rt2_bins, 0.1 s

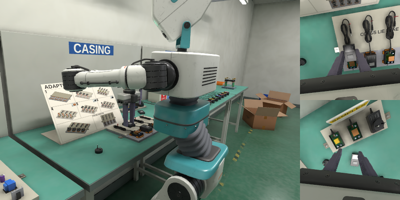R 574 -302 868, 0 0 -100, -55 -84 0, 56. L 325 52 867, 0 -1 -100, 0 -100 1, 38. Base. Camera -318 782 1227, 56 -80 -23, -81 -58 5

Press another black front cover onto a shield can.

0 128 128 128 128 128 128 143 128 128 128 128 128 128 199 113 128 128
